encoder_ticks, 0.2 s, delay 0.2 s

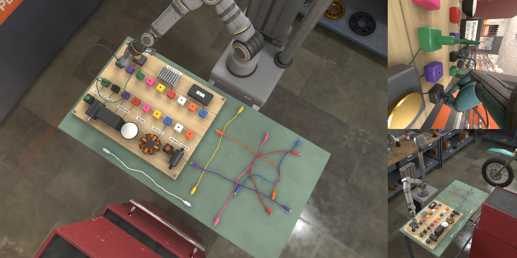R joints 101 45 48 103 10 -7 -107, 360 -483 43, 4 -72 -70, 100 5 0, 1, tips 13 30 104, 13 49 105, 6 38 52. Torso joints 531. Base. Camera 685 124 1159, -20 -12 -97, -53 85 0
3202,2557,2595,3224,2160,1968,825,1,13,30,104,13,49,105,6,38,52,531,0,0,2048

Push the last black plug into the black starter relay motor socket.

3246,2592,2636,3214,2101,2002,812,0,16,49,96,17,29,96,6,37,53,530,0,0,2048
